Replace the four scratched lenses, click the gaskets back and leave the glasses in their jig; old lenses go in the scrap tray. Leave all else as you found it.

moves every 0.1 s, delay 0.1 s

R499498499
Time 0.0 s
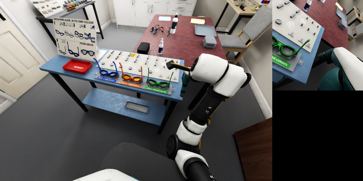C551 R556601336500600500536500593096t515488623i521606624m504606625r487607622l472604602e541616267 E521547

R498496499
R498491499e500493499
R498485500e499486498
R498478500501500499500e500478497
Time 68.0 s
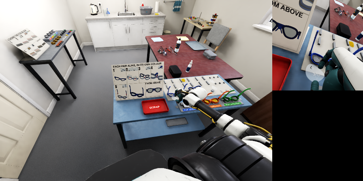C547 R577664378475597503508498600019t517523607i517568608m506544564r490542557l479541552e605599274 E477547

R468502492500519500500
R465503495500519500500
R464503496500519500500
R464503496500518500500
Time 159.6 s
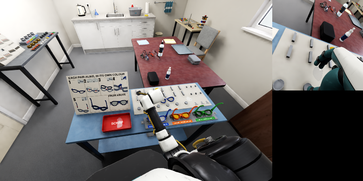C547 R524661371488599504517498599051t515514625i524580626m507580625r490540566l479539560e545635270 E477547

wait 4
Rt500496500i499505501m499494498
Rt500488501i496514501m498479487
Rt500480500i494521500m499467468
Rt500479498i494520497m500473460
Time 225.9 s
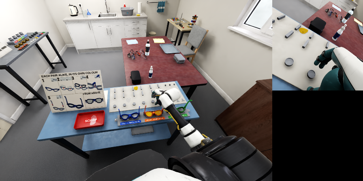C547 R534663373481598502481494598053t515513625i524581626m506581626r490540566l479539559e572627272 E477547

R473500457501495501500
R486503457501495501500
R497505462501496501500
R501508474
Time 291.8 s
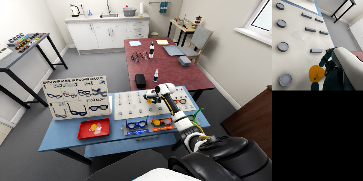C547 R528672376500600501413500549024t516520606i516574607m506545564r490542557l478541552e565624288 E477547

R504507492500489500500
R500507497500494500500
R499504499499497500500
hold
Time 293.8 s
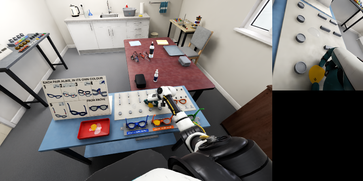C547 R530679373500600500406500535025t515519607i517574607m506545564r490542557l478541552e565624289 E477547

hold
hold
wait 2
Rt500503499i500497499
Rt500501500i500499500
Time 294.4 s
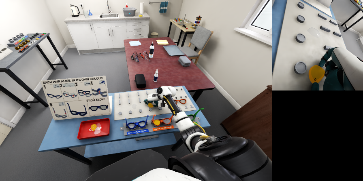C547 R530679373500600500406500535025t515519607i517574607m506545564r490542557l478541552e565624289 E477547

Rt499498500i500502500
Rt499496501i500504500
Rt499496502i499505501m500500501r500500501
Rt500497501m500499504r500500502l500500502
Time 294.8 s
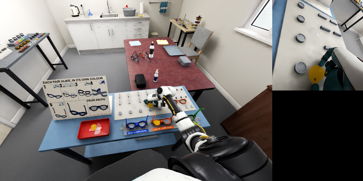C547 R530679373500600500406500535028t514517607i517576607m506545564r490542557l478541552e565624288 E477547

R500499499t500498501i499502501
Rt501498501r500500502
Rt501498501i500501501m500500501
Rr500499501l500499501
Rt501498501r500499501
Rt501498501
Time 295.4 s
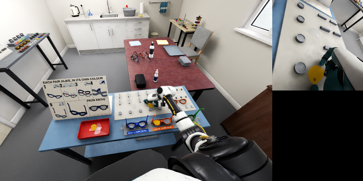C547 R530679373500600500406500535031t515515608i516579609m506544568r490541561l478540555e565623289 E477547

Rl501500501
hold
R500495498l501500500
R500487498t502500499i500499499m500500506r500499505l501499504
R499476499501502500500t500504499i500497499m500500505
R499469500501506500500t500509498i501492498m500500501r500500501l500500501
R499469499500508500500t500501500i500499500m500500502r500500501l500500501
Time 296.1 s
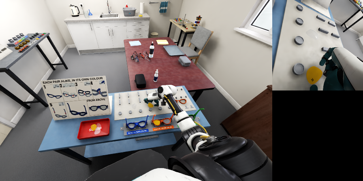C547 R530675372500600500407500536031t516515608i516578608m506543573r490540565l479539559e567623288 E477547

R500474499500507500500t500498499i500502499r500500501
R499483499500505500500i499504500m500500502
hold
hold
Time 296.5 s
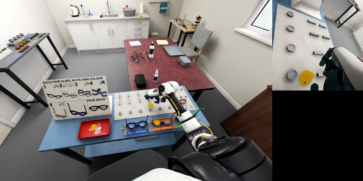C547 R530665373500600501410500544029t516517607i516577607m506543574r490540566l479539560e571622287 E477547

hold
hold
hold
B501504493
B502514478
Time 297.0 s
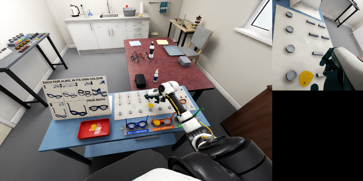C547 R530665372500600500411500545029t516516607i516578608m506543574r490540566l479539560e571622287 E477547

B504526461
B506536447
R495496497 B507540440
B507540441
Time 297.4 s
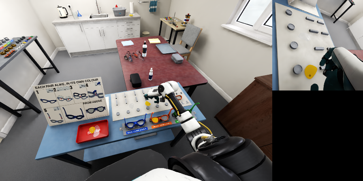C547 R528665372500600500411500545029t516516607i516578608m506543574r490540566l479539560e569622286 E477547

B506535448
B504525462
B502511481
hold
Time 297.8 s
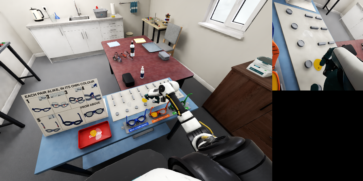C547 R531664373500600501411500545029t516516607i516578608m506543574r490540566l479539560e574622288 E477547

hold
hold
hold
hold
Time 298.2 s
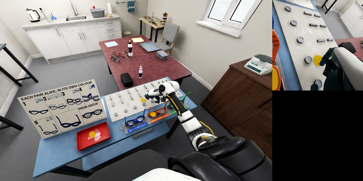C547 R530665372500600500411500545029t516516607i516578608m506543574r490540566l479539560e571622286 E477547

hold
hold
hold
R499499501500504500500
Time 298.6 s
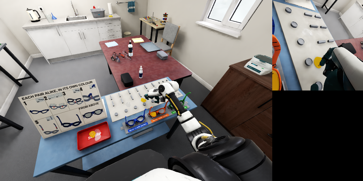C547 R530664372500600500411500545029t516516607i516578608m506543574r490540566l479539560e572622287 E477547

R496500501500508500500
R494501502500513500500
R493502503500516500500
R493502504500518500500
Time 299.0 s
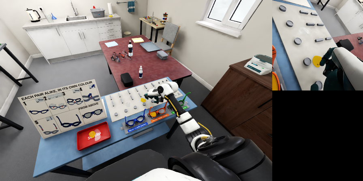C547 R529665373500600500415500553029t516516607i516578608m506543574r490540566l479539560e570623285 E477547

R493502504500519500500
R494502505501520500500
R493502505501519500500
R493502504500519499500
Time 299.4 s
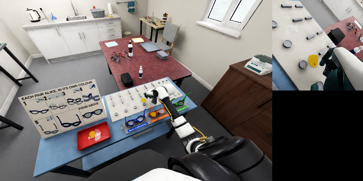C547 R527666375500600500432500574029t516516607i516578608m506543574r490540566l479539560e564627282 E477547

R493503504500519499500
R493503504500519500500
R493503505500519500500
R493502505500519500500
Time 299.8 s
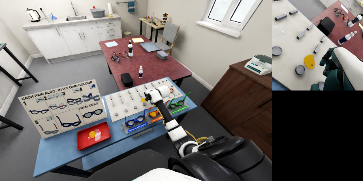C547 R524668377500600500454500589029t516516607i516578608m506543574r490540566l479539560e555630280 E477547

R493502504500519499500
R493503504500519499500
R493502505501519499500
R493502505501519500500
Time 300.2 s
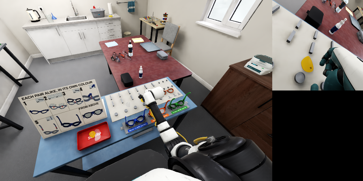C547 R522670379500600500479500598029t516516607i516578608m506543574r490540566l479539560e545632279 E477547

R493503504500519500500
R493503504500519500500
R494502504500519499500
R494502504500519499500
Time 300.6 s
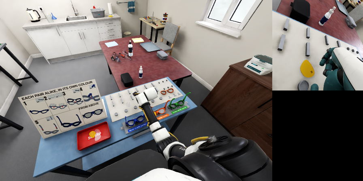C547 R520671381500600500502500600029t516516607i516578608m506543574r490540566l479539560e536632280 E477547

R493502504500519500500
R493503504500518500500
R494502504500517500500
R495501503500513500500
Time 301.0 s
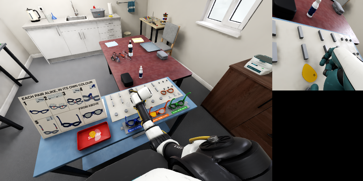C547 R517673384500600500532500595029t516516607i516578608m506543574r490540566l479539560e529630282 E477547

R497500501500509499500
R498499500500505499500
hold
hold
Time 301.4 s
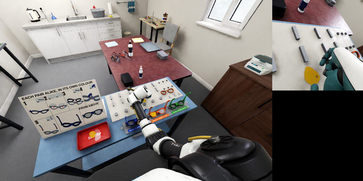C547 R516674385500600500545500589029t516516607i516578608m506543574r490540566l479539560e525628284 E477547

R500503499
R500508499501501501500
R500510499
R500508499
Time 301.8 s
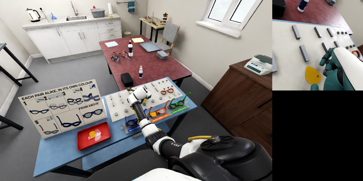C547 R516676385500600500546500589029t516516607i516578608m506543574r490540566l479539560e525628285 E477547

R500504499
R499501498
hold
hold
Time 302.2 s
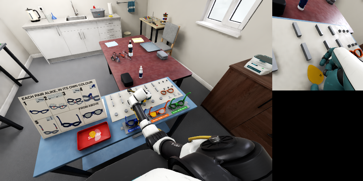C547 R516678385500600500546500589029t516516607i516578608m506543574r490540566l479539560e525629284 E477547

hold
R500499499
R500501499
R500503499
R499504499
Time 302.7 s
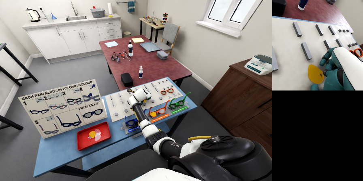C547 R516679385499600500546500589029t516516607i516578608m506543574r490540566l479539560e525629284 E477547

R499498499
hold
hold
hold
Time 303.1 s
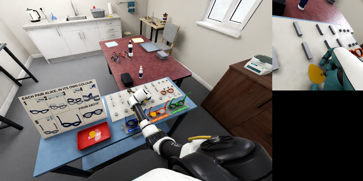C547 R516679385499600500546500589029t516516607i516578608m506543574r490540566l479539560e525629285 E477547

hold
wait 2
R500499499t501505500i501495500
hold
Ri501495500
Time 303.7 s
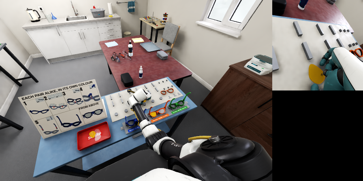C547 R516679385499600500546500589028t516517607i516577608m506543574r490540566l479539560e525629284 E477547

Rt500503500i500495500
Ri500495500
Ri500495500
Rt501501499i501495500
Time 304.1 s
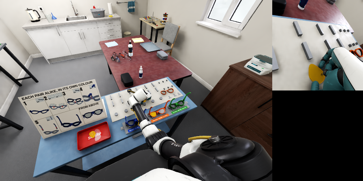C547 R516679385499600500546500589019t516522607i517570607m506543574r490540566l479539560e525629284 E477547

Rt500500499i500498499
Rt500503499i501497499m500500497r500500497l500500497
Rl501500497
R499499499499500498500t500504499i501495499m500500497r500500497
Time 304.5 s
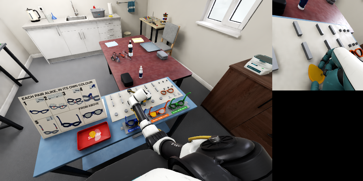C547 R516679385499600500546500589019t517521607i517568608m506543574r490540566l479539560e525629284 E477547

R499499499497500494500m500500497r500500497l501501497
R498499500495500490500m500500497
R498499500493500486500
R497499500492500485500m500500497r500501497l500500498
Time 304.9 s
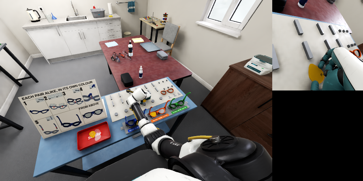C547 R516679385505600498546500589019t517522607i517569608m506544570r490540562l479540556e523627287 E477547

R497499500491500484500
R498498500493500487500
R499495499495500492500m500501498r500501499l500501499
R501489498498499496500t499503498
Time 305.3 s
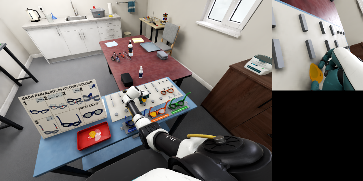C547 R516679385527595486546500589019t517522607i517569608m506544566r490541558l479540553e517622293 E477547

R504481496499496497500t499501499i500496499m500501500l500501500
R510479492500492497500m500500501r500500501l500500501
R517480488500488497500m500499502r500500502
R523482485499485496500i501496498m500499502l501499502
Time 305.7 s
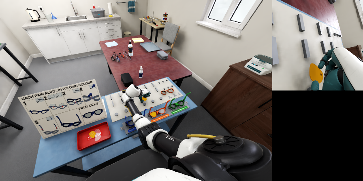C547 R518673383532594486541500591019t517522607i517569608m506545566r490542558l478541553e517623291 E477547

R526481483499482496500
R527481482499481496500
R528481482499480495500
R527483481499480495500
